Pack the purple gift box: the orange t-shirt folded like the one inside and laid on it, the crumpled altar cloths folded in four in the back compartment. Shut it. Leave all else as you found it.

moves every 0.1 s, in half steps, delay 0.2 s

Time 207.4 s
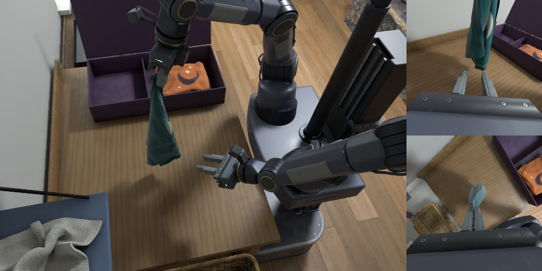C555 R480651392480598496529510595002e551628434 L506713372421547540546500589030e600625335

Le497496510
hold
hold
Le498498509
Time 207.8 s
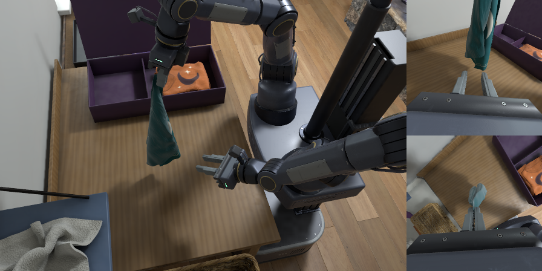C555 R480651392480598496529510595002e551628434 L506713372421547540546500589030e600624337

hold
hold
hold
Le497496507
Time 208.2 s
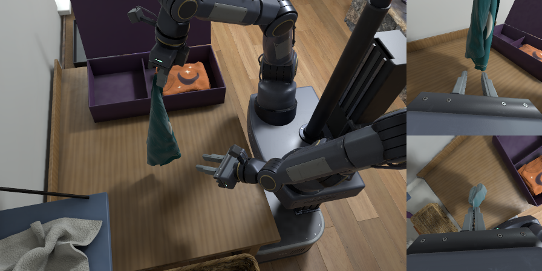C555 R480651392480598496529510595002e550628434 L506713372421547540546500589030e600623338

hold
hold
hold
Le497498507
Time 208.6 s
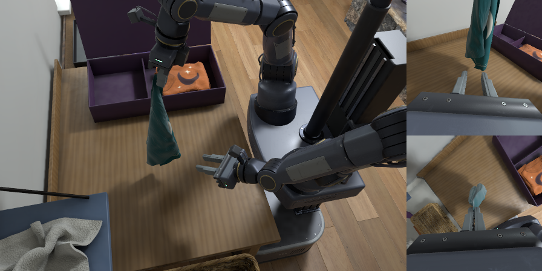C555 R480651392480598496529510595002e551628434 L506713372421547540546500589030e599623339

hold
hold
hold
Le497498507
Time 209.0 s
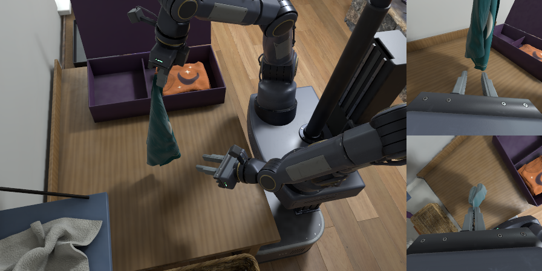C555 R480651392480598496529510595002e551628434 L506713372421547540546500589030e599623340

hold
hold
hold
Le495496509
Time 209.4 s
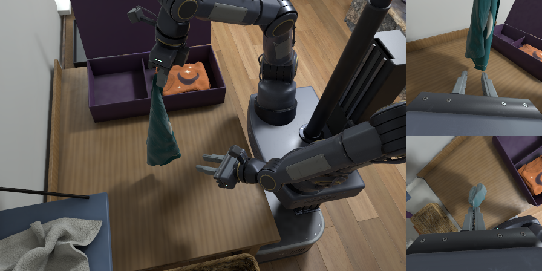C555 R480651392480598496529510595002e550628434 L506713372421547540546500589030e599622341

hold
hold
Le494496513
hold
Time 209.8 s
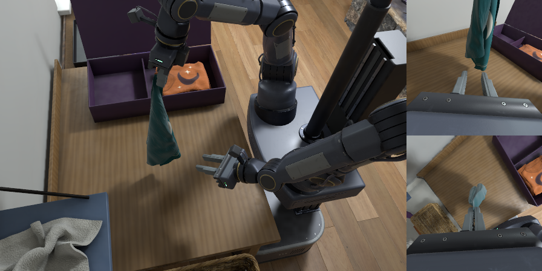C555 R480651392480598496529510595002e551628434 L506713372421547540546500589030e598622342

Le493494518
hold
L501498506e488494524
R502498501498506499500 L499502507502500504500e474492536
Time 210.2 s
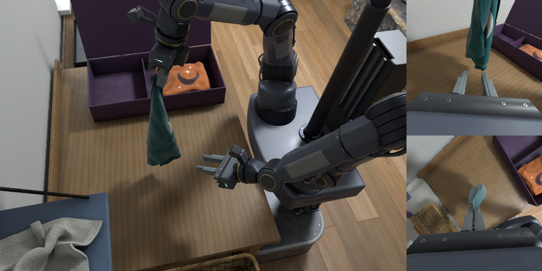C555 R480651392480598496529510595002e551628434 L506713372421547540546500589030e597621345

R503498503497514500500 L497502516502502507500e461490543
R500498503496518499500 L498504519504502508500e451492542
R503498503496520499500 L498502522505502509500
R500500503496522499500 L497504523507502511500
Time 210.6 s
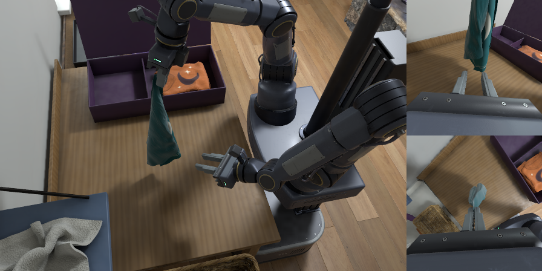C555 R480651392480598496536511593002e551628433 L506713374420543542547501588030e590619353

R502498501496524499500 L497504526508504512500
R502498501494526498500 L497506529507504513500
R503498503493526499500 L497506529507504513500
R503498503494526501500 L496506527507502513500
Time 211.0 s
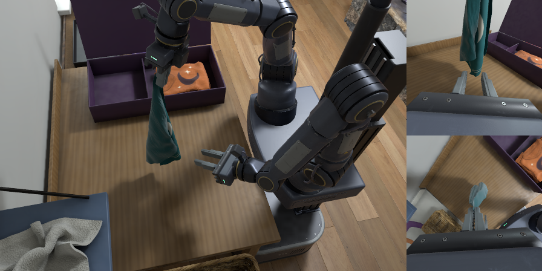C555 R480651392480598496552514585002e550629433 L505715379418534546548500587030e576620362

R503498503496526499500 L497506529507502513500
R502500501494526498500 L496506530507504513500
R502500501494528498500 L495506529507504513500
R502498501496526499500 L497506526507504513500
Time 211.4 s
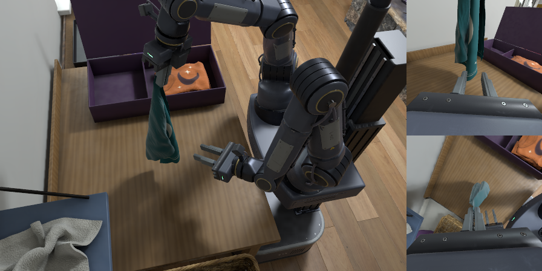C555 R480651392480598496567517573002e551629432 L504716385416524549550500586030e561625369

R502498501496524499500 L498504524507502513497e438538530
R502498501494522501500 L497504523507502511500e446536539
R503498503496520499500 L497504523505504509500e452536541
R503498503496516499500 L498504519505502509500e460532534
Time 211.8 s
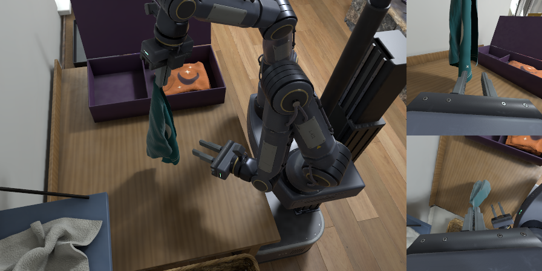C555 R480651392480598496579519559002e551629432 L503718390415514551552500586030e548632375

R502500501496514499500 L499504514504502508500e469528526
L501500508e484516513
hold
hold
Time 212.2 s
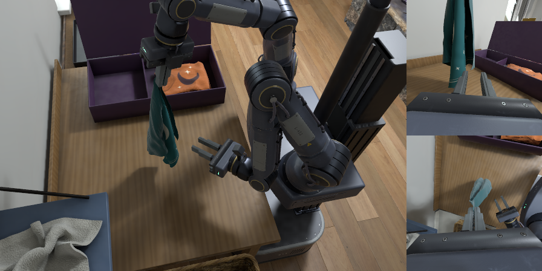C555 R480651392480598495584519551002e551629432 L502718393416509553553500585027e542638380

hold
hold
hold
R503498500
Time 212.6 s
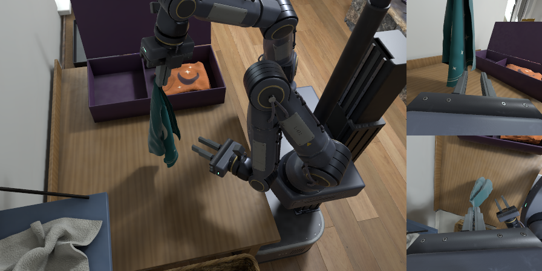C555 R480651392480598495584519551002e551629432 L502718393416509553553500585027e542638380

hold
hold
hold
hold
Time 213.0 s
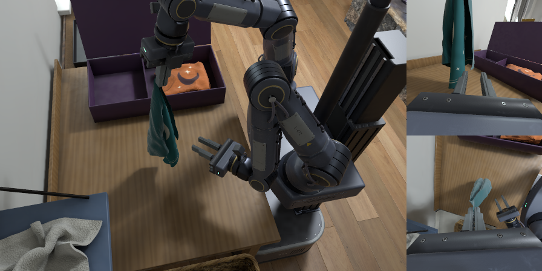C555 R480651391480598495584519551002e551629431 L502718393416509553553500585027e542638380

hold
hold
hold
hold
hold
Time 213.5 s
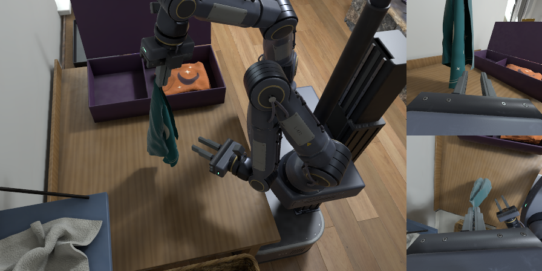C555 R480651391480598495584519551002e551629431 L502718393416509553553500585027e542638380

hold
hold
hold
hold
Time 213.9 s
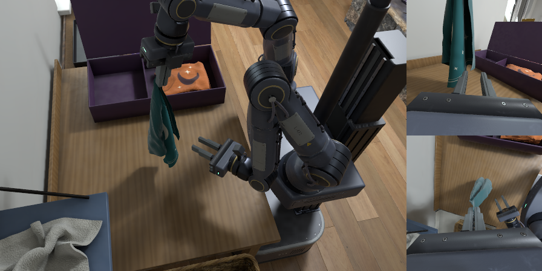C555 R480651391480598495584519551002e551629431 L502718393416509553553500585027e542638380

L500500503
L493502505
L485502509
L477504512
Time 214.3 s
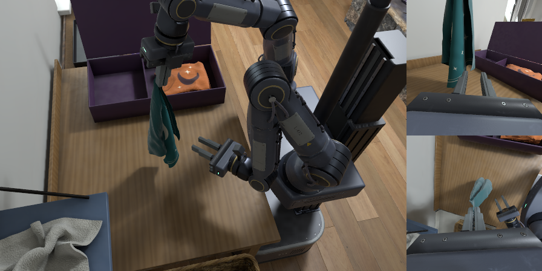C555 R480651391480598495584519551002e551629431 L502718393416509553553500585027e542638381

L473506514
L469506516
L469504519
L468504521
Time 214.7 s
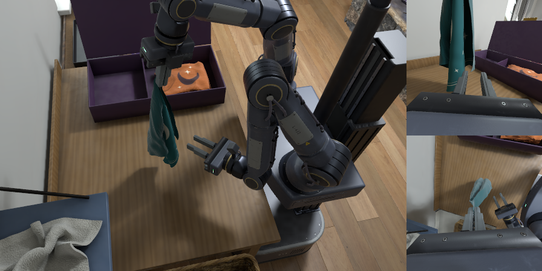C555 R480651391480598495584519551002e551629431 L497720396416509553553500585027e542639383

L468504521
L471504520
L472502519e502506527
L479500517e502508535
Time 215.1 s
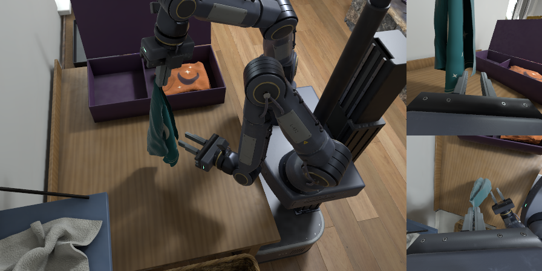C555 R480651391480598495584519551002e551629431 L489721400416509553553500585027e542639386

L483500515e503508531
Le502504520
L497500503
hold
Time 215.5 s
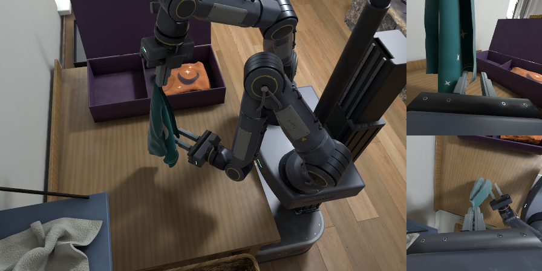C555 R480651392480598495584519551002e551629431 L485721403416509553553500585027e542641392

hold
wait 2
L501498498
L503498497
hold
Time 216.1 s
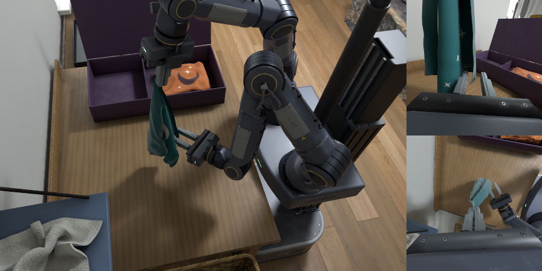C555 R480651392480598495584519551002e551629431 L485721403416509553553500585027e542641392

hold
hold
hold
L502498501500500500473
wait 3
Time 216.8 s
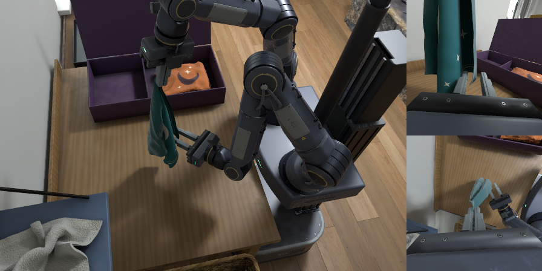C555 R480651392480598495584519551002e551629431 L485721403416509553553500585025e542641392

hold
hold
hold
hold
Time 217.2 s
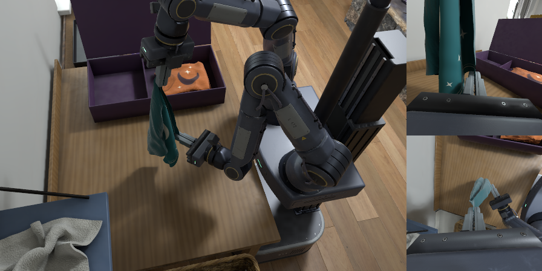C555 R480651392480598495584519551002e551629431 L485721403416509553553500585002e542641392

hold
R503502503498500499500 L515498494498502496500
R502504504494500498500 L528496484495504493500
R502504507491500495500 L538494479493506492500
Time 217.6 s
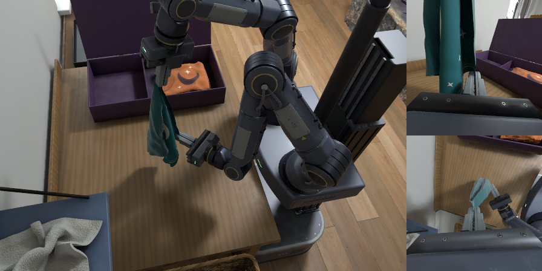C555 R480651392480598495584519551002e551629432 L485721403416509553553500585002e543640391

R502504507491498495500 L540492476492506491500
R501506508491498495500 L543490473492508488500
R501508508488498496500 L544488471492508488500
R502510510487498494500 L543486468490508487500
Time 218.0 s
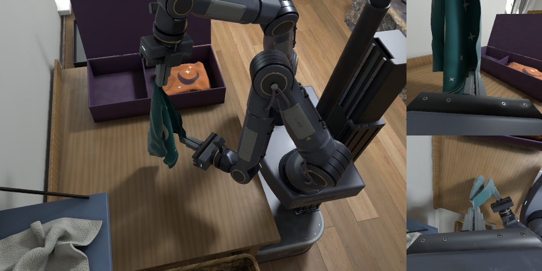C555 R480653393483598489584520551002e552627435 L492720398419517556557501582002e548634386

R504510511488498493500 L545486467488508486500
R504510511488498493500 L543484463488510486500
R503512512487498494500 L540482460490510484500
R504512514485498493500 L535480456488512483500
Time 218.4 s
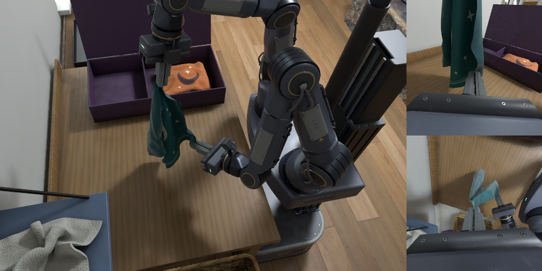C555 R480655395488597481584520550002e552625440 L501717391424529559562501579002e561626378

R506514512485500493500 L532476454485514483500e589470459
R507516513485502490500 L527474450479516481500e589478472
R509518515483504489500 L524472448475518480500e581484488
R511518519483504489500 L523468446473518479500e558492511
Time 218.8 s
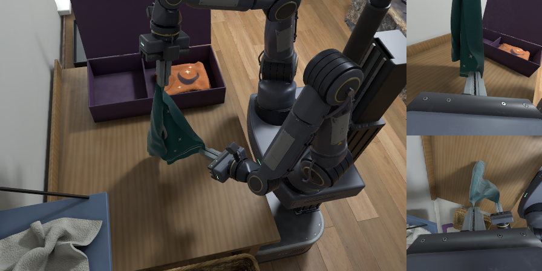C555 R480658397493595471585521549002e553623446 L508713381434543562568500573002e579619369

R515520520483504489500 L524464445473518479500e530498537
R517522521482504488500 L524460448472520477500
R516522518482504488500 L524458450472520477500
R519522515483504489500e512492530 L521458455475520477500
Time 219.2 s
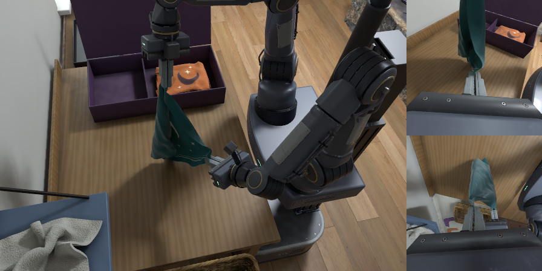C555 R483663400500591459588520544002e555621453 L513706369450563559577502564002e587618374

R521522512483506489500e513494528 L518458458475520477500
R522520510486506489500 L516460461474520482500
R522518510487508487500 L513460464471518485500
R524518509490508487500 L506462467472518487500
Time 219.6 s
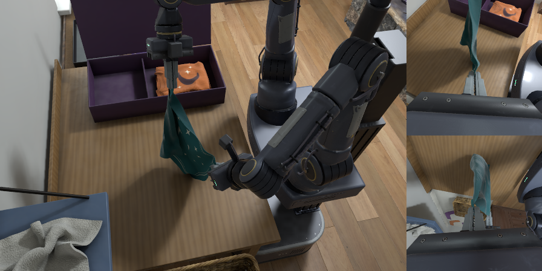C555 R486668403506585448591517538002e557620460 L517698359469581550585500552002e585619381

R524518509490508487500 L501462470473518489500
R522518508491508485500 L497462469473518489500e476506517
R522516508491508485500 L495464471475516490500
R522514508492508488500 L493466471475516490500
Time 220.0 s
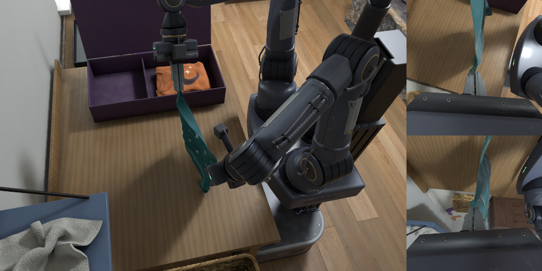C555 R491672405511580440594511532002e559619465 L517690352482592536591502540002e582620385

R522514508492508488500 L490466474476514491500
R522512505493508489500 L490468477478514492500
R521512506492506491500 L491472480481512492500
R519510505493506492500 L491474482482510493500
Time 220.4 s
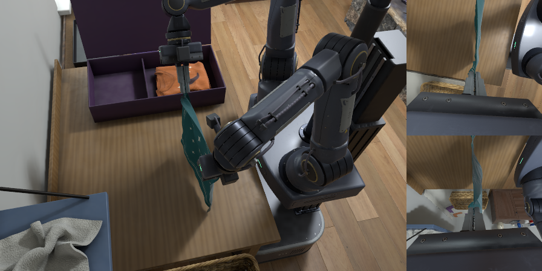C555 R495675406514575435597504526002e560619469 L515683346492598520595502530002e577621386

R516508505495504493500 L491478485487510494500
R512506502498502496500 L496486492493506497500
hold
hold
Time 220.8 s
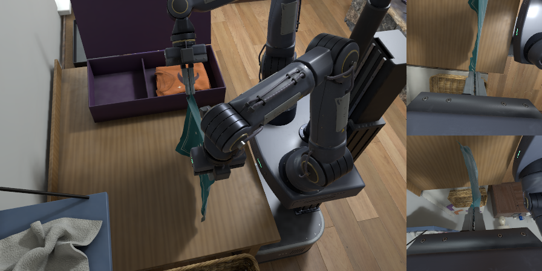C555 R498677407516571431597500523002e561619473 L513678342498600509597500523002e574622387

hold
R502498501
hold
hold
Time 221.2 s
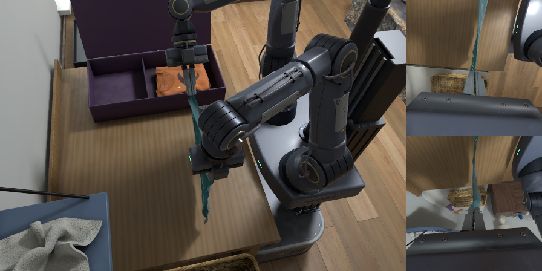C555 R498678407516571431597500522002e561619473 L513678342498600509597500523002e574622387

hold
hold
hold
hold
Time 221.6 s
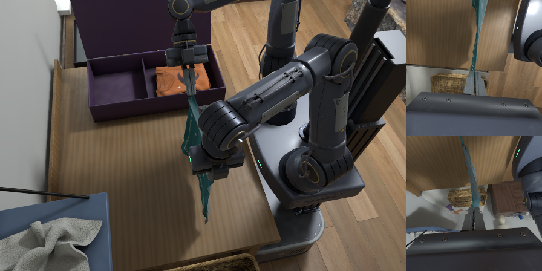C555 R498678407516571431597500522002e561619473 L513678342498600509597500523002e574622387

R519498505 L517498504e510500510
R535498508 L535498508e526498516
R545498511 L547498512e537496517
R545500511 L545500511
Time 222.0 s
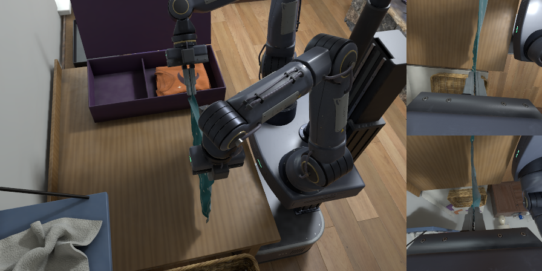C555 R500678407516571431597500522002e563619477 L515678342498600509597500523002e577622389

R545500511 L544500509
R545500511 L547500509
R547500512 L548500510
R544500512 L545500511
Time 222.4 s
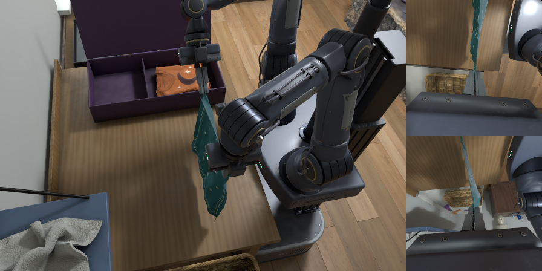C555 R509678409516571431598500522002e567621490 L524678344498600509597500523002e585621391

R542500511 L542500508498502499500e527504524
R539500508 L539502508e524506524
R537500509 L537502509e522506520
R535502508 L533502506500500500500
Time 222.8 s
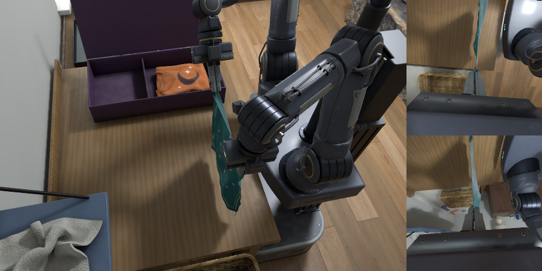C555 R518678411516571431598500522002e567626504 L533678346498600508598500522002e591622396

R531502507 L529502505
R525504504 L526504503
R519504505e497516526 L522504502
R516504503 L516504503
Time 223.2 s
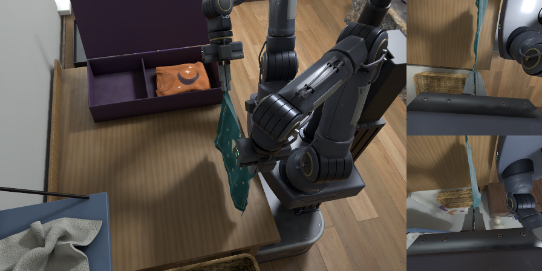C555 R525679413516571431597500522002e568630512 L539679348498600508598500522002e596623399

R510504503 L510506503
R506506499 L507508501
R496512499 L497512497
R485520496 L487518494
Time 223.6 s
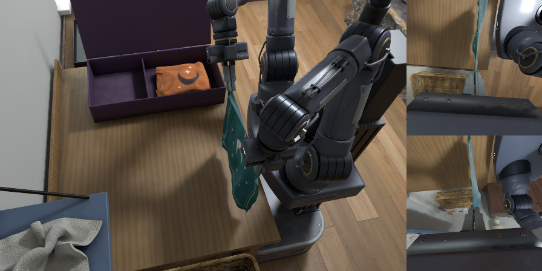C555 R527680414516571431597500522002e567632514 L542680349498600508598500522002e597624400

R475528493 L475528493
R469534491 L469534491
R465536490 L465536490
R466532491 L466532491
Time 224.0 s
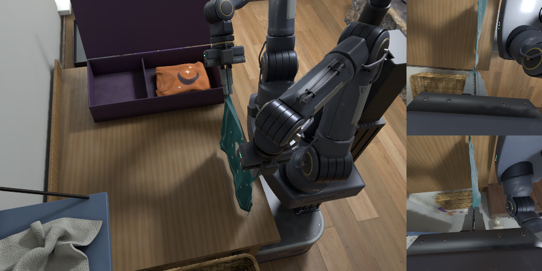C555 R523685413516571431597500522002e567628507 L538685348498600508598500522002e594623398

R478520495 L478520495
R493506499
hold
L503498500
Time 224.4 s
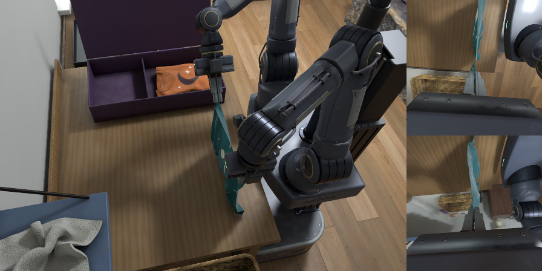C555 R518690411516571431597500522002e567623496 L532690346498600508598500522002e590622395

hold
R497504497 L497504497
R484514495 L484514495e479500494
R472524493 L473524492e469500491
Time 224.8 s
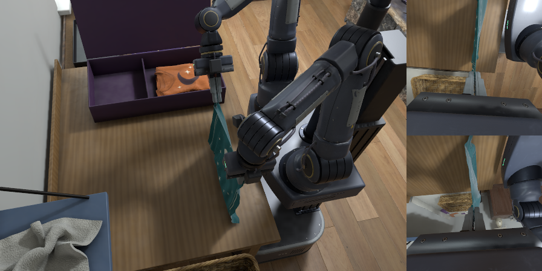C555 R518690411516571431597500522002e567623495 L532690346498600508598500522002e590622395

R466528491 L468526489
R465528492e483486412 L466526491
R468526492e479492424 L468524492
R467524494e474498433 L468526492
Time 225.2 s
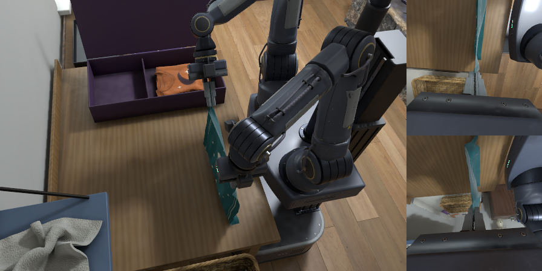C555 R511695410516571431597500522002e565619478 L526695345498600508598500522002e583622392

R469524493e470502445 L468524492
R468524492e468504451 L468522492
R469524493e465506454 L468522492
R469522493e467508458 L469522493
